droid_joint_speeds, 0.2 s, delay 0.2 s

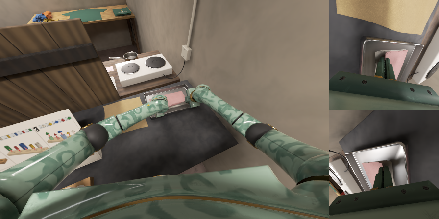R joints 39 27 -46 75 50 -67 -49, 590 -211 35, 50 12 -86, -84 -17 -51, 3. L joints 50 1 -73 66 41 -89 13, 541 3 35, 49 9 -87, 85 17 50, 3. Torso joints 382. Base. Head -6 55. Camera 123 -7 627, 57 -6 -82, -10 -99 0

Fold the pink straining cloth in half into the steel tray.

[-0.01, 0.01, 0.00, 0.02, 0.00, -0.01, 0.01, 0.80, 0.00, 0.00, 0.00, 0.00, 0.00, 0.00, 0.00, 0.80, 0.000, 0.000, 0.000, 0.00, 0.00, 0.00]
